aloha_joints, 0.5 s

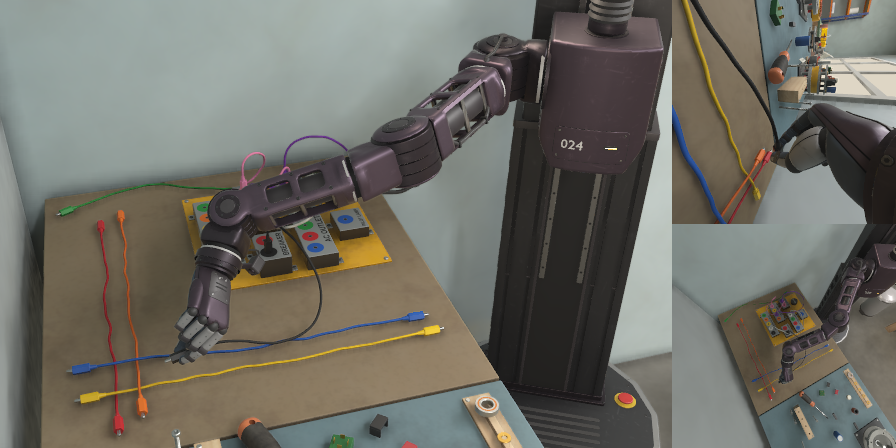R joints 88 15 108 53 -40 -59 -145, 634 -523 60, 44 -54 -72, 80 60 3, 2, tips 13 29 104, 13 49 105, 6 38 52, -8 35 47, -18 35 43. Torso joints 572. Base. Camera 1417 -104 829, -81 -21 -55, -24 97 -1
[1.539, 0.264, 1.891, 0.927, -0.699, -1.023, -2.532, 0.03, 0.013, 0.029, 0.104, 0.013, 0.049, 0.105, 0.006, 0.038, 0.052, -0.008, 0.035, 0.047, -0.018, 0.035, 0.043, 0.572, 0.000, 0.000, 0.000]

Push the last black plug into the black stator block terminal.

[1.716, 0.263, 1.755, 0.987, -1.045, -1.151, -1.991, 0.00, 0.013, 0.040, 0.100, 0.015, 0.038, 0.101, 0.006, 0.038, 0.052, -0.009, 0.036, 0.047, -0.018, 0.035, 0.043, 0.572, 0.000, 0.000, 0.000]
